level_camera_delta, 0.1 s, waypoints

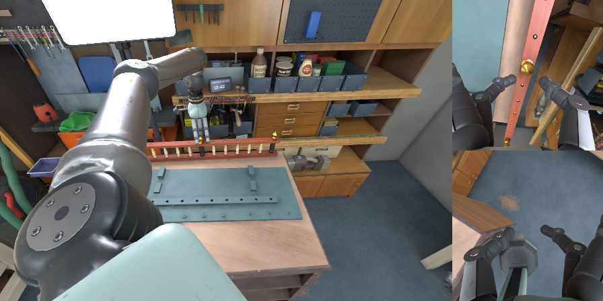R 492 483 83, 32 90 28, 66 0 -75, 40, tips 0 -30 145, 23 102 129, 0 28 147, -23 103 129. L -121 525 717, 0 100 0, -23 0 97, 35, tips 0 27 145, 23 -102 130, 0 -25 147, -23 -100 132. Base. Head 48 42. Camera 703, 0 67 74, 100 0 0

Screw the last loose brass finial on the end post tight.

R501500500501500499501t500500500i500500500m500501500r500500500 L501498500500469500501t500500500i500499499m500500499r500498498 B500500500
